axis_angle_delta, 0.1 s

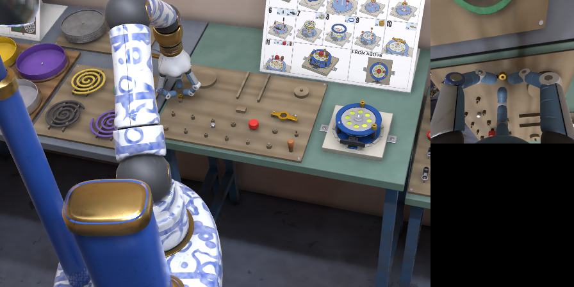R 583 6 22, 1 0 -100, 59 -81 1, 22, tips 0 -19 133, 17 10 133, -16 10 133. Base. Camera -878 -301 1317, 69 11 -71, 5 -99 -10

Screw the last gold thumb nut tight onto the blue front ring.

position: 0.0 0.0 -0.2; gripper: 2.2; thumb: 0.0 0.0 0.0; index: 0.0 -0.1 0.0; middle: 0.0 0.1 0.0
base: 0.0 0.0 0.0
